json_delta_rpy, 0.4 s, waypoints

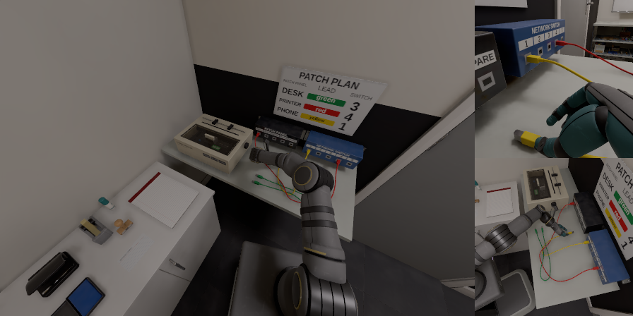R 635 56 35, 69 -17 -70, -24 -97 0, 10, tips 12 23 104, 13 55 106, 6 36 62. Base. Camera 17 176 693, 65 14 -75, 21 -98 0

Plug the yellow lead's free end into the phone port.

{"arm": {"position": {"x": 16.1, "y": -2.6, "z": -21.1}, "rotation": {"roll": 0.0, "pitch": -0.5, "yaw": -0.2}, "grip": 0.07, "thumb": {"thumb_x": 0.0, "thumb_y": 3.5, "thumb_z": 0.0}, "index": {"index_x": 0.0, "index_y": -5.0, "index_z": 0.0}, "middle": {"middle_x": 0.0, "middle_y": 0.1, "middle_z": -0.2}}, "base": {"forward": 0.4, "left": 0.0, "turn_left": 0.0}}
